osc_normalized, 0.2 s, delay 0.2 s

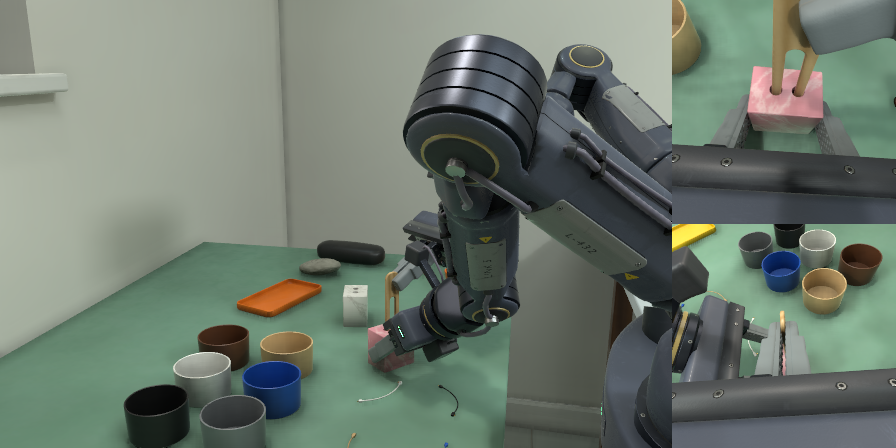R 458 60 127, 42 75 -50, 87 -49 0, 3. L 458 75 28, 67 -38 -64, -49 -87 0, 56. Camera 147 873 430, 44 -87 -25, -89 -45 -2

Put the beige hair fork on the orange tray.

[-0.003, 0.001, 0.109, 0.000, 0.000, 0.000, 1.00, 0.000, 0.000, 0.000, 0.000, 0.000, 0.000, 0.17]
